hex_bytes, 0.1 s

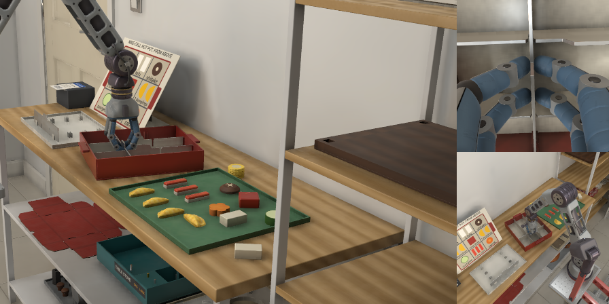R -284 609 1850, 1 100 0, 93 -1 36, 1, tips 18 -8 146, 18 8 147, -18 8 147, -18 -8 146. Base. Camera 657, 1 31 95, 100 -4 0

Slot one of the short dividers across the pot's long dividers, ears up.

800800800800800800F9A8007E780C8008277FB8008287FB8007E5804800800800
